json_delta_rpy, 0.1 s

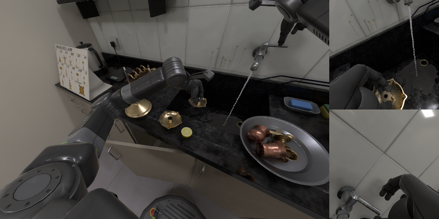R 770 -99 306, 46 -18 -87, 81 -32 50, 39, tips 15 20 124, 24 74 125, 6 74 125, -10 40 66, -22 39 59. L 554 127 86, 1 -27 -96, -100 1 -1, 15, tips 14 -31 124, 25 -60 125, 7 -63 125, -10 -43 56, -22 -42 51. Base. Head 30 38. Camera 151 45 445, 57 39 -72, 49 -87 -8

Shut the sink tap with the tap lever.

{"right": {"grip": 0.42}, "left": {"grip": 0.00}}
